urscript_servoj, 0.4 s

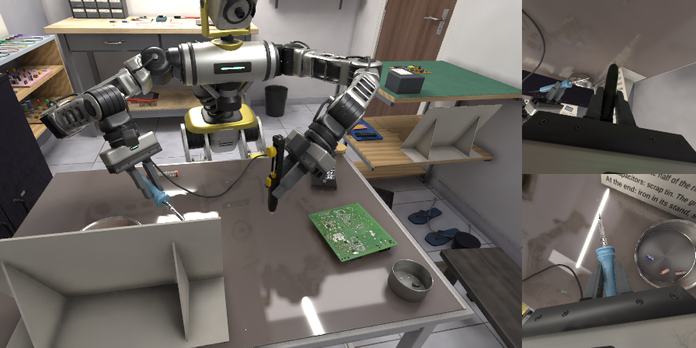R joints 42 62 -27 115 -100 90 7, 443 -273 824, 31 28 -91, 55 -83 -7, 19. L joints 94 23 -93 69 -55 52 135, 573 -27 874, 13 -73 -67, 98 18 0, 21. Torso joints 241. Base. Camera 1020 -217 1242, -78 27 -57, 31 95 3
servoj([0.7249, 1.0843, -0.4650, 2.0122, -1.7524, 1.5689, 0.1162]) # right
rq_move(211) # right
servoj([1.6377, 0.3981, -1.6216, 1.2052, -0.9516, 0.9042, 2.3577]) # left
rq_move(205) # left
set_torso([0.241])
set_base([0.000, 0.000, 0.0000])

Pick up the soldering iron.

servoj([1.2672, 0.6854, -0.8652, 1.5847, -1.8468, 1.8953, 0.4117]) # right
rq_move(255) # right
servoj([1.6360, 0.3989, -1.6210, 1.2059, -0.9511, 0.9035, 2.3558]) # left
rq_move(255) # left
set_base([0.000, 0.000, 0.0002])
